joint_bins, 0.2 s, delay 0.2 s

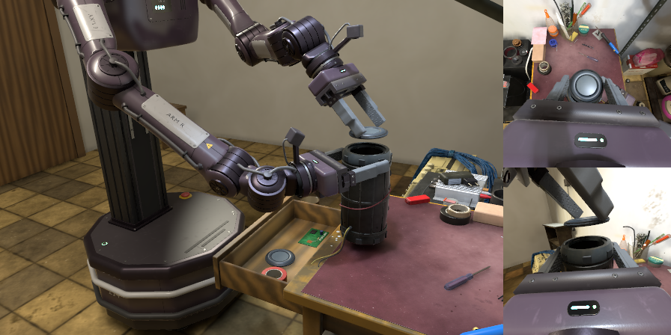R joints 43 23 -69 38 16 51 59, 698 -113 274, 61 79 10, 79 -61 1, 90. L joints 46 -12 -45 58 6 -64 34, 700 -115 344, 68 -10 -73, -14 -99 0, 68. Torso joints 505. Camera 945 -868 571, -52 77 -37, 84 54 -6

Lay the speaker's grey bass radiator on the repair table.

128 128 128 128 128 128 128 184 128 128 128 129 128 127 128 127 128
